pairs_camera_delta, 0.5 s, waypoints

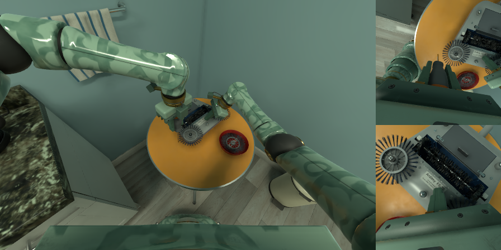R 107 -39 695, -51 50 69, -12 -84 52, 0. L -43 -1 468, -2 61 79, 71 -55 44, 32. Base. Head 0 52. Camera 1334, 0 -62 -79

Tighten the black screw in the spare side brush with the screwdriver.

R: position x=+0 y=+4 z=+6 rotation rx=+0.0 ry=+0.3 rz=-0.2 grip=+1 | L: position x=+41 y=-31 z=+44 rotation rx=+0.1 ry=-2.0 rz=-3.3 grip=-32 | base forward=+0 left=+0 turn_left=+0.0
